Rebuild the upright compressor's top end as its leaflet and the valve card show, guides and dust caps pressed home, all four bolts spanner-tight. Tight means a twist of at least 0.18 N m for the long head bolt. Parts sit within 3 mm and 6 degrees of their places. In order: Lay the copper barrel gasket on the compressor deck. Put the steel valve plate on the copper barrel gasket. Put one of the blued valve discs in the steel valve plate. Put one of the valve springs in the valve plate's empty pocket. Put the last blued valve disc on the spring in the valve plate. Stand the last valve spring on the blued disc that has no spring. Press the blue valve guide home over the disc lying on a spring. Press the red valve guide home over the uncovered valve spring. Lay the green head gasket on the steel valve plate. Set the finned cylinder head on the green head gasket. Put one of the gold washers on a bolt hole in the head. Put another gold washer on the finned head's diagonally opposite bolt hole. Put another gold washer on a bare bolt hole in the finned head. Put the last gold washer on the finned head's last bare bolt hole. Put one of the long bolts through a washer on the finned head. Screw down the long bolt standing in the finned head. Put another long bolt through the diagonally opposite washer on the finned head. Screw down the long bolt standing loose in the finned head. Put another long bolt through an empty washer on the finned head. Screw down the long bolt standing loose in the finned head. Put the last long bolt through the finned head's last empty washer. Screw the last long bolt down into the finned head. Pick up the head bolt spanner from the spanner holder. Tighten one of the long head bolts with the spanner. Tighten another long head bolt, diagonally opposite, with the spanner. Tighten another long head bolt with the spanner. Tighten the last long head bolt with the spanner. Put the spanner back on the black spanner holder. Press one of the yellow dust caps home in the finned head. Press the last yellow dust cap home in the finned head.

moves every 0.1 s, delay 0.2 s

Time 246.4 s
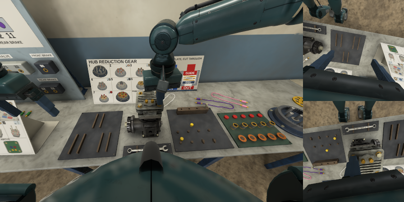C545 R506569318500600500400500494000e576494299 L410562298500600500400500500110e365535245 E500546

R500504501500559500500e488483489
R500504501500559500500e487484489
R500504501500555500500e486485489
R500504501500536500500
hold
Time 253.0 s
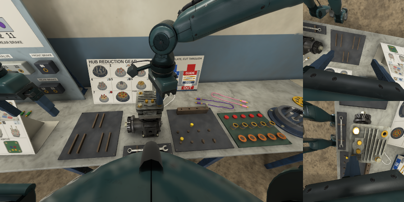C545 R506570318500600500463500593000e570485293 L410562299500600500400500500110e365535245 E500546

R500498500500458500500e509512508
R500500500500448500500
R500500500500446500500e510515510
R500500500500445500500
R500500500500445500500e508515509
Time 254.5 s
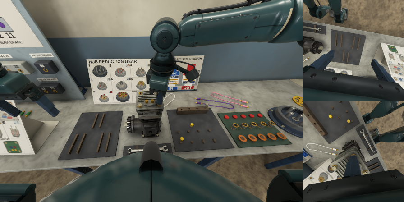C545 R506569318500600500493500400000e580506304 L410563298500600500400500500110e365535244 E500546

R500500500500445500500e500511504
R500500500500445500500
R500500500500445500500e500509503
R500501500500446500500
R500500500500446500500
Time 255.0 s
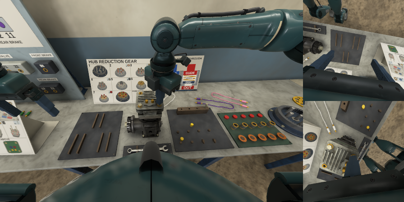C545 R506569318500600500580500440000e581512306 L410562298500600500400500500110e365535244 E500546

R500500500500445500500e500509503
R500500500500445500500
R500500500500445500500
R500500500500445500500e500507502
R499501500500449500500
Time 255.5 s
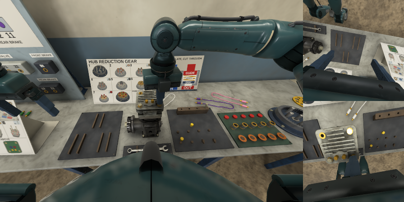C545 R506569318500600500594500535000e581518308 L410562298500600500400500500110e365535245 E500546

R499504500500468500500
R500508500500491500500
R501506500500521500500
R501505500500545500500e501494498
R501505500500556500500e501490497
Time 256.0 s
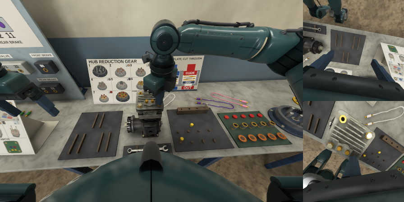C545 R506570318500600501570500572000e581520309 L410562299500600500400500500110e365535245 E500546

R501505500500558500500
R500505499499559500500
R500505499499559500500e499492498
R500505499499559500500e499490497
R500505499500559500500e499490497
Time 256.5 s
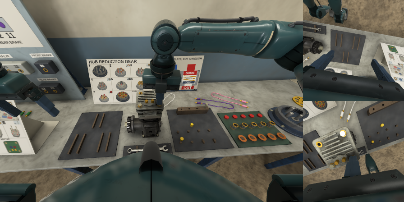C545 R506570318500600500595500470000e581515307 L410563298500600500400500500110e365535245 E500546

R500505499500559500500e498491497
R499505499499559500500e498490497
R499505499499558500500e497490497
R499505499499558500500e497490497
R499505499500559500500e497490497
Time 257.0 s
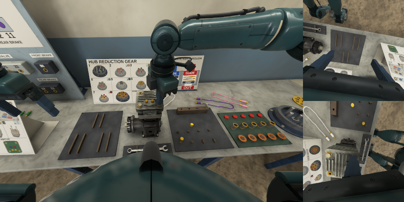C545 R507570318500600501522501402000e580509305 L410562298500600500400500500110e365535245 E500546

R498505499500559500500e496489496
R498505500500559500500e496488496
R498505500499559500500e496488495
R498505500500558500500e495488495
R498505500500558500500e495487494
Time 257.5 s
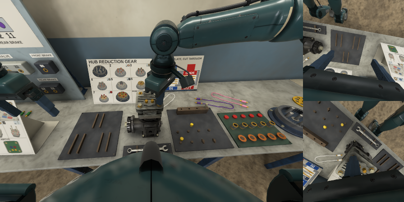C545 R507570318501600500426501432000e579502303 L410562299500600500400500500110e365535245 E500546

R499505501500559501500e495486494
R499505501500559501500e494486494
R499505501500559500500e492486493
R499505501500559500500e491485492
R499505501500559500500e490485491
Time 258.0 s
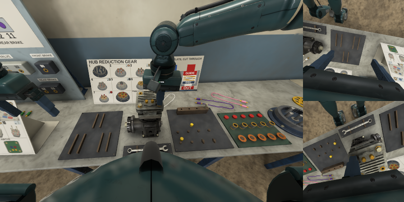C545 R506570318500600500402500519000e577496300 L410563299500600500400500500110e365535245 E500546

R500505502500559500500e489484491
R500505502500559500500e488484490
R500505501500555500500e488485490
R501505501500536500500
R501505501
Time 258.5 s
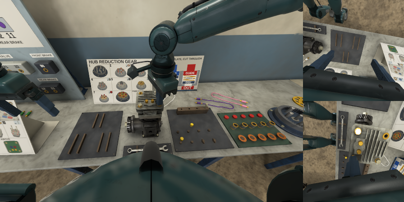C545 R506570318500600500467500595000e572487295 L410562299500600500400500500110e365535245 E500546

hold
hold
R501501501
R501497501500497499500
R501497501500478500500
R500498500500456500500e510512509
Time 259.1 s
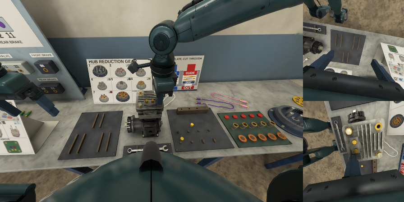C545 R506569318500600500486500599000e570485292 L410562298500600500400500500110e365535244 E500546

R500500500500445500500
R500500500500443500500
R500500500500443500500e509517510
R500500500500442500500
R499500500500442500500e506515508
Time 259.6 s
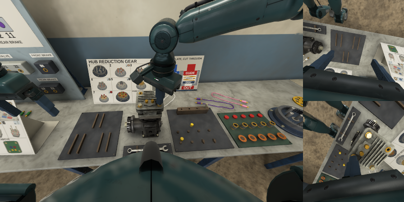C545 R506569318500600501413500549000e576493298 L410562298500600500400500500110e365535244 E500546

R500501500499443500500
R500501500500443500500e505514507
R500500500500443500500
R500500500500442500500e503513506
R500500500500442500500
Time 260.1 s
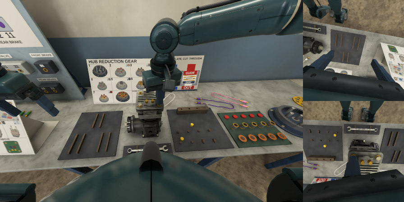C545 R506569318500600500414500449000e579501302 L410562298500600500400500500110e365535245 E500546

R500500500500443500500
R500500500500443500500e503512505
R500501500500442500500
R499500500500442500500
R500500500500443500500e500511504
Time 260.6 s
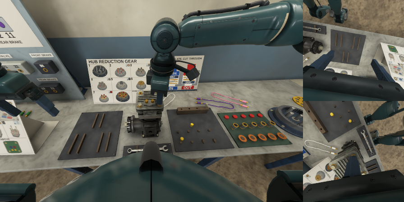C545 R506569318500600500502500400000e580508305 L410562298500600500400500500110e365535245 E500546

R500500500500443500500
R500500500500442500500e500508503
R500501500500442500500
R500501500500443500500
R500500500500443500500e500510503
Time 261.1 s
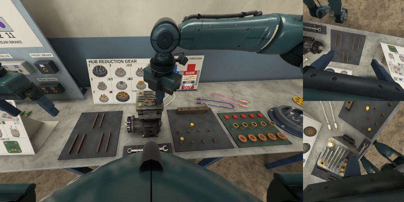C545 R506569318500600500588500452000e581514307 L410562298500600500400500500110e365535245 E500546

R500500500500443500500
R500500500500442500500
R500500500500442500500e500508502
R500501500500446500500
R500504500500466500500
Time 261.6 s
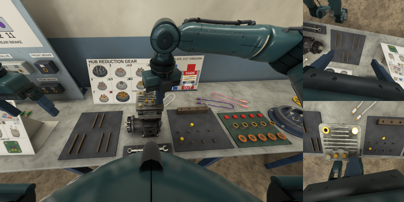C545 R506569318500600500586500551000e581520309 L410562298500600500400500500110e365535244 E500546

R500507500500491500500
R500506500500521500500
R500505500500544500500e502493498
R500505500500556500500
R500505500500558500500
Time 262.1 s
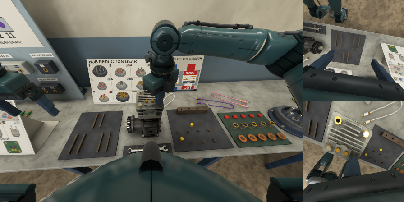C545 R506570318500600500586500551000e581520309 L410562299500600500400500500110e365535245 E500546

R500505500499559500500e500493498
R500505500499559500500e499492498
R500505500500559500500e498492498
R499505500500558500500e499492498
R499505500500558500500e499490497
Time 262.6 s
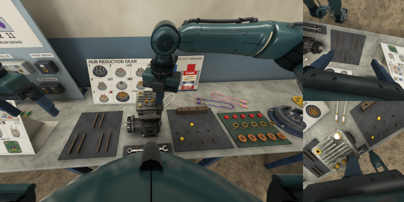C545 R506570318500600501587500451000e581515308 L410562299500600500400500500110e365535245 E500546

R499505500500558500500e498490497
R499505500500559500500e498490497
R499505500499559500500e498490497
R499505500499558500500e498490497
R499505500500558500500e498490497
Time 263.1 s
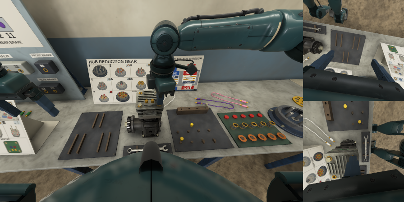C545 R506570318500600500502500400000e580509306 L410562299500600500400500500110e365535245 E500546

R499505500500559500500e497489496
R499505500500559500500e497489496
R499505500500558500500e496489496
R499505500500558500500e496488495
R499505501500559500500e495487494
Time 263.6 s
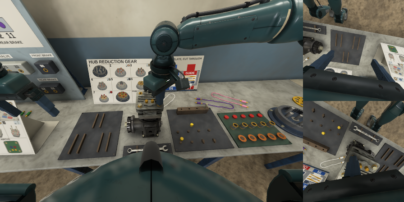C545 R506570318500600501415501447000e579503303 L410563299500600500400500500110e365535245 E500546

R499505501500559500500e495487494
R499505501500558500500e494486494
R500505501500558500500e493486493
R500505501500559500500e493485492
R500505501500559500500e492485492
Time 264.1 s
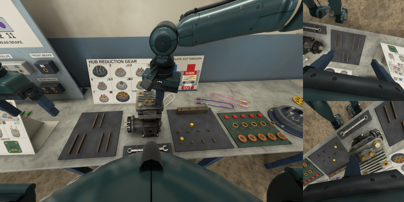C545 R506570318500600500411500546000e576496300 L410562299500600500400500500110e365535245 E500546

R500505501500559500500e490484491
R501505500500555500500e490485491
R501505500500536500500
hold
hold
